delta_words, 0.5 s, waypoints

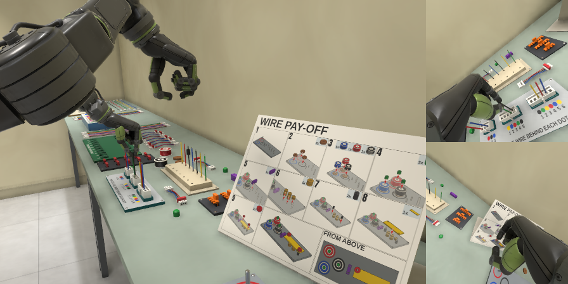R -79 98 746, 0 100 0, 90 0 44, 7, tips 17 31 107, 18 62 108, 7 44 74, -10 40 66, -21 39 60. L -266 299 1100, 10 99 3, -90 11 -43, 0, tips 15 -38 124, 16 -53 126, 7 -44 71, -10 -41 63, -22 -39 57. Base. Camera 424, -1 24 97, 100 5 0

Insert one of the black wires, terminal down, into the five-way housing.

R right 0 tipaway 0 open 1t500500500i500500500m500500499r500500500l500500500 L down 7 away 1 tipaway 0 open 9t500510500i498488499m500500502r500500502l500500500 B500500500
